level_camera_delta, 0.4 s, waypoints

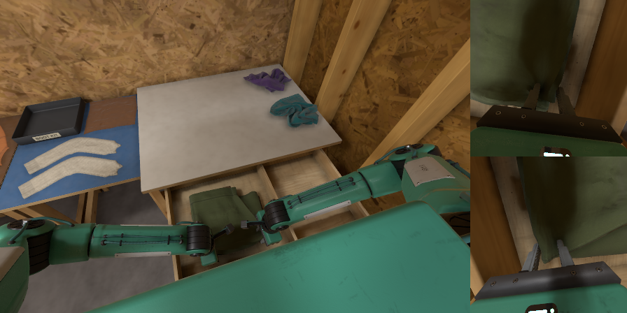R 101 818 244, -14 99 1, -30 -5 95, 35. L -78 815 187, 13 99 8, 30 4 -95, 35. Base. Head -17 53. Camera 861, 0 80 60, 100 0 0

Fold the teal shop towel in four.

R501494498500500500501 L501494497499500500500 B500500500 E500500
